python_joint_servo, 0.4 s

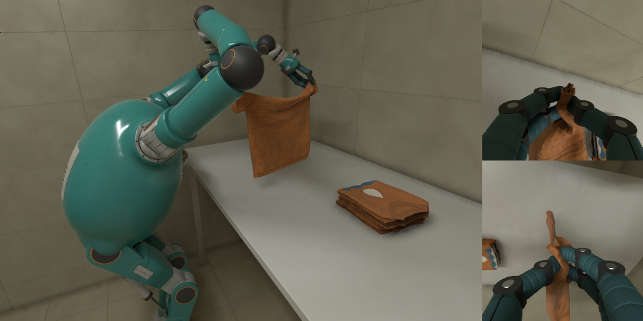R joints 155 82 -62 122 129 -100 -16, 329 -144 380, 33 17 -93, -21 97 11, 0, tips 0 -8 147, 12 4 148, -12 6 146. L joints 144 35 -80 59 -97 67 -18, 707 -65 376, 71 -25 -66, 2 -92 38, 0, tips 0 10 145, 12 -4 147, -12 -3 147. Torso joints 376. Base. Camera -21 -1042 490, 36 87 -34, 91 -40 -5
right.servo_j([2.703, 1.428, -1.078, 2.130, 2.245, -1.746, -0.275])
right.gripper.move(0.000)
right.move_thumb(0.000, -0.008, 0.147)
right.move_index(0.012, 0.004, 0.148)
right.move_middle(-0.012, 0.006, 0.146)
left.servo_j([2.505, 0.609, -1.392, 1.037, -1.698, 1.176, -0.318])
left.gripper.move(0.000)
left.move_thumb(0.000, 0.010, 0.145)
left.move_index(0.012, -0.004, 0.147)
left.move_middle(-0.012, -0.003, 0.147)
torso.move(0.376)
base.move(0.000, 0.000, 0.000)

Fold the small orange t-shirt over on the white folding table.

right.servo_j([2.691, 1.400, -1.097, 2.152, 2.259, -1.683, -0.128])
right.move_thumb(0.000, 0.020, 0.129)
right.move_index(0.012, -0.018, 0.135)
right.move_middle(-0.012, -0.014, 0.136)
left.servo_j([2.500, 0.529, -1.403, 0.959, -1.702, 1.163, -0.430])
left.move_thumb(0.000, -0.016, 0.131)
left.move_index(0.012, 0.016, 0.136)
left.move_middle(-0.012, 0.016, 0.136)
